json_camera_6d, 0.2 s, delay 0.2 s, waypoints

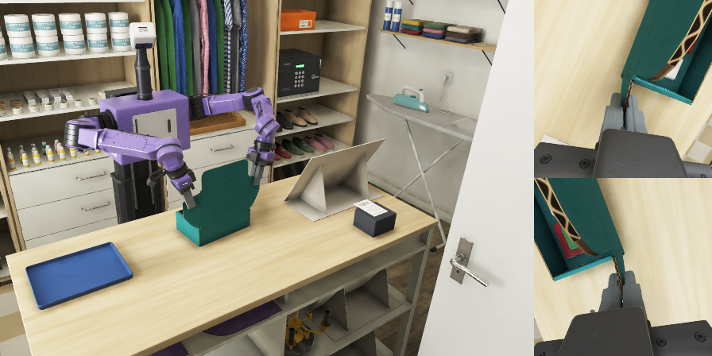R -259 86 1487, 22 81 55, 51 39 -77, 7. L -45 12 1662, -22 95 20, -79 -29 54, 7. Base. Camera 923, 4 -90 -44
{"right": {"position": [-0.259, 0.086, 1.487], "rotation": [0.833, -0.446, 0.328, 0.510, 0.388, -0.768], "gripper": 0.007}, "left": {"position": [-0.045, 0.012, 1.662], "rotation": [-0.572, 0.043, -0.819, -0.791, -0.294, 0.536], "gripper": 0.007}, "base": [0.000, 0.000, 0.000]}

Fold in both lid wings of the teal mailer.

{"right": {"position": [-0.262, 0.080, 1.501], "rotation": [0.951, -0.307, 0.032, 0.170, 0.432, -0.886], "gripper": 0.005}, "left": {"position": [-0.058, 0.010, 1.666], "rotation": [-0.259, 0.127, -0.958, -0.958, -0.161, 0.238], "gripper": 0.005}, "base": [0.000, 0.000, 0.000]}
